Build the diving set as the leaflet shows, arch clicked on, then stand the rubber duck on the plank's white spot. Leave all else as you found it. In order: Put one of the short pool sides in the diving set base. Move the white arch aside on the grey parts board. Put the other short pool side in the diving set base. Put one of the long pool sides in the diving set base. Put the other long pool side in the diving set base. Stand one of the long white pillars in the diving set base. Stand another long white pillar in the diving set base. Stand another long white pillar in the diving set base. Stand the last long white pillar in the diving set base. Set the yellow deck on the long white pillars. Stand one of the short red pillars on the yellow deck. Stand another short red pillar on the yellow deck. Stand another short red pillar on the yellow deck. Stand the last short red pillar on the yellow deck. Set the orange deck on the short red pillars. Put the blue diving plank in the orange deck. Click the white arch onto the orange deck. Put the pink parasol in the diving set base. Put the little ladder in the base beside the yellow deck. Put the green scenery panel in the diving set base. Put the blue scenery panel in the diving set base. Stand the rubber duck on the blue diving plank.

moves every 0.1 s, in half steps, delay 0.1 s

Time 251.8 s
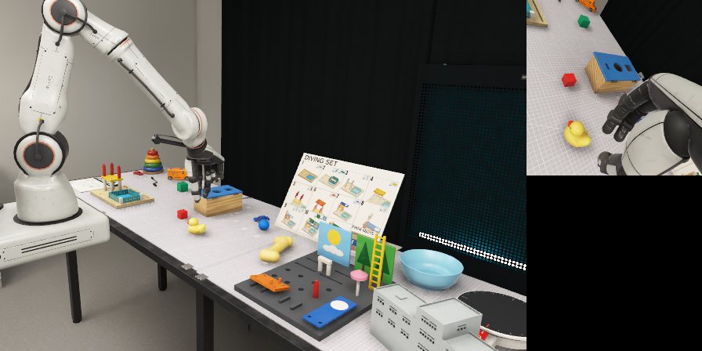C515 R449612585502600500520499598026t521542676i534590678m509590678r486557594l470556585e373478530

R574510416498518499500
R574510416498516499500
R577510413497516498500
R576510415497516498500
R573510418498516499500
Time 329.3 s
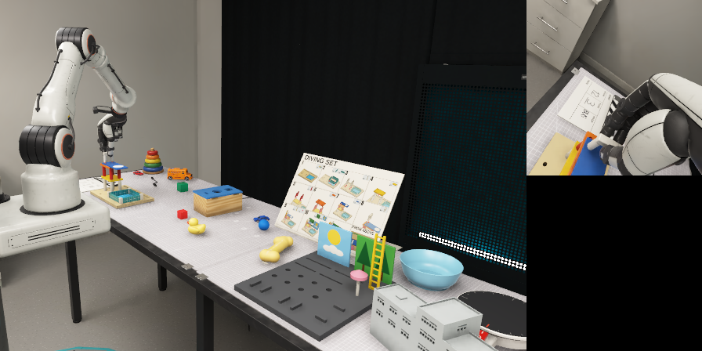C515 R330603711499600502435498576007t521552676i534580678m508581678r485561579l469559572e351493595

R499508497
R502510497
R503514495
R501518494
R501522494
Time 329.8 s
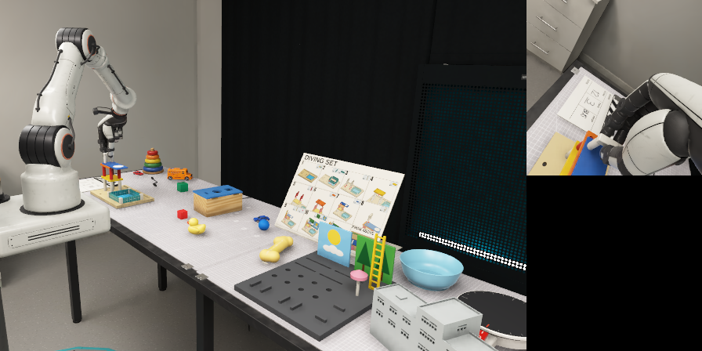C515 R330604711499600503435497576007t521552676i534580678m508581677r485561579l469559572e351494596

R501522494
Rt503524491m500490495
R503520495
R502512497
R500504496
R499498497
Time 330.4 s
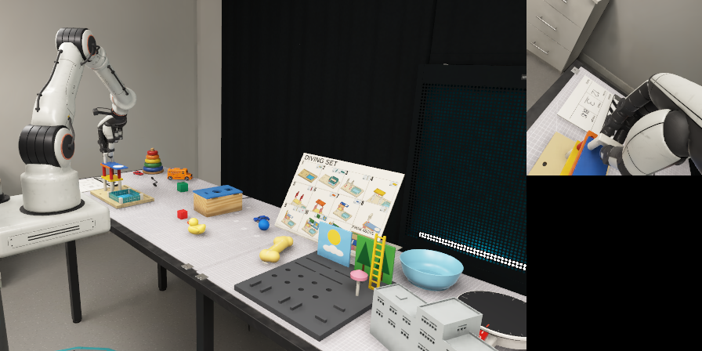C515 R330605711499600503435497576007t521552676i534580678m509581677r485561579l469559572e351494596

R499492497
hold
hold
hold
R501500498500502500500
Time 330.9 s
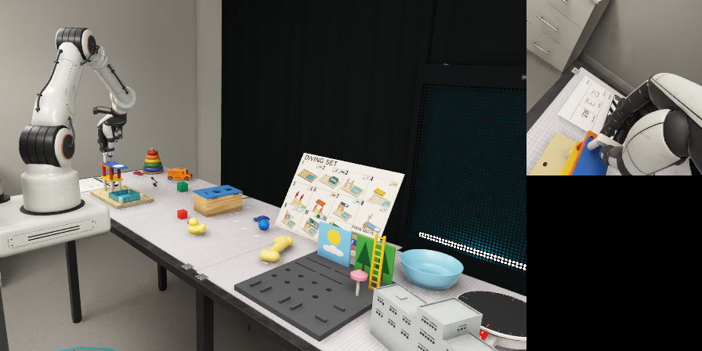C515 R330604711499600502435498576007t521552676i534580678m509582677r485561579l469559572e350494595

R501504498500506500500t502519494i498491497m499492497
R501504498t501506498i499497499m500497499
Rt500499500i500501500m500501500
Rt500499500i500501500
Rt500499500i500502500m500502500
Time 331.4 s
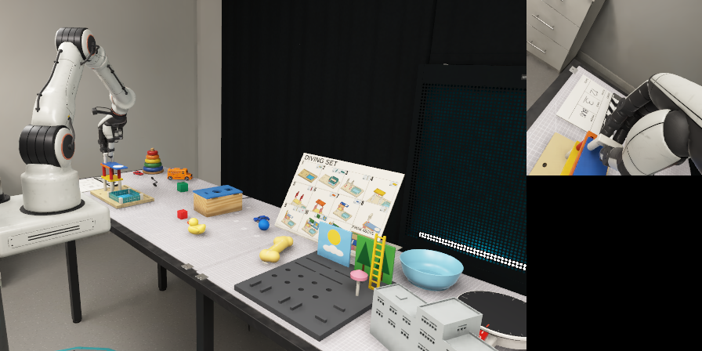C515 R330604711499600502437497578010t521550677i534581678m509583677r485561579l469559572e350493595

Rt500498500i500502500m500502500
Rt500495500i500507500m500506500r500499502l500499502
Rt500492500i500508500m500508500l500500504
Rt500494500m500505500r500497508l501497507
Rr500498506l501499504
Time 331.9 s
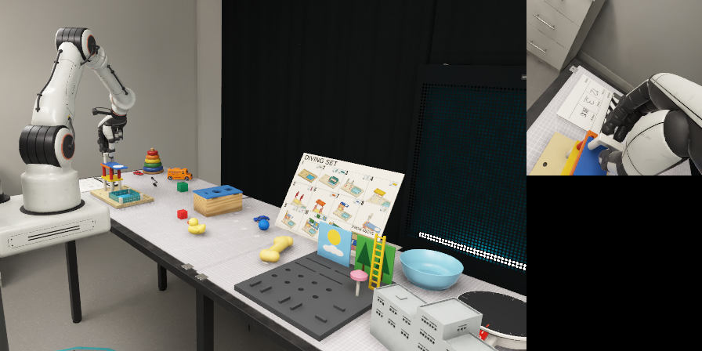C515 R330605711499600502437498578025t521544677i534589678m509590677r485560582l468559575e350494595

Rl501498507
Rr500500503l501499505
Rr500500503l501498504
Rr500500503l501500502
Rr500500503l501500501
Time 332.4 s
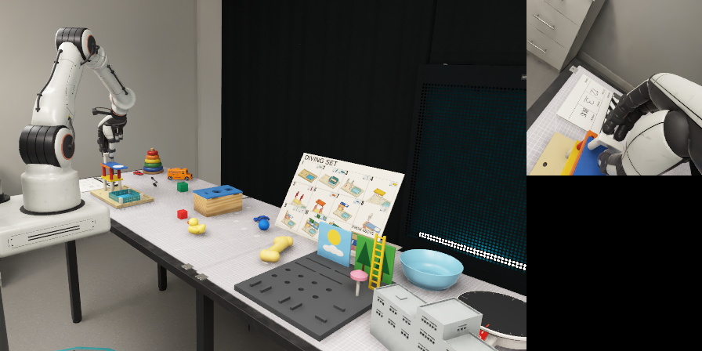C515 R330605711499600502437498578027t521542677i534590678m509591677r486558590l469555584e350494595

R499494497r500500503
R499480497r500500503
R503460495500502500500
R516438484498506499500
R535428472497512501500t501497500i499503500m500503501
R560448454496520502500t501492500i499509500m500508501
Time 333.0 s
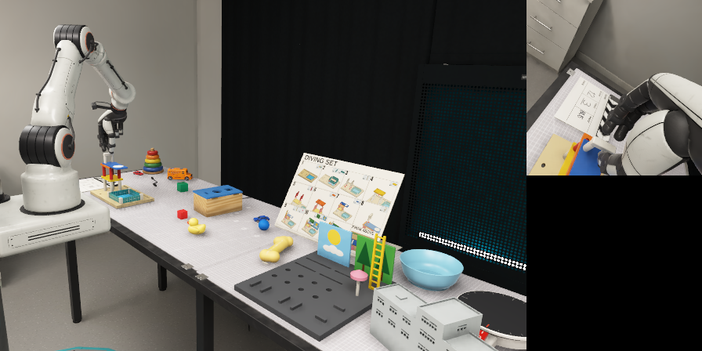C515 R332597710499600502439498579027t521542677i534590678m509591677r486558594l470556584e350491592

R579480438495526504500t500487500i500513500m500513500
R589494432493528503500t500490500
R592496431493530503500
R592498431493530503500
R590498430493530500500
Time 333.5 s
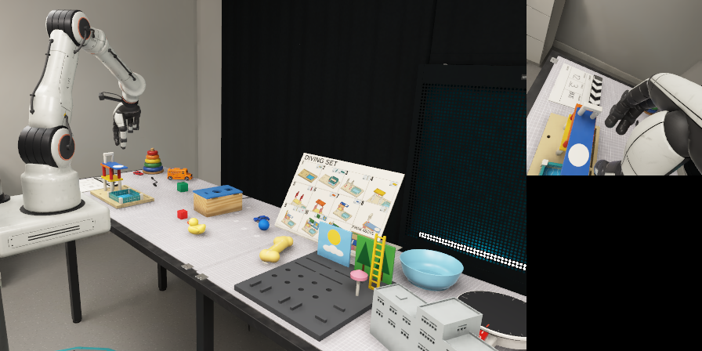C515 R352590694496600500459498591053t521529677i534604678m509604678r486558594l470556584e354482575

R589498432493530500500
R593498430492530502500
R591498429492530502500
R589500429493528500500
R590502428494530499500
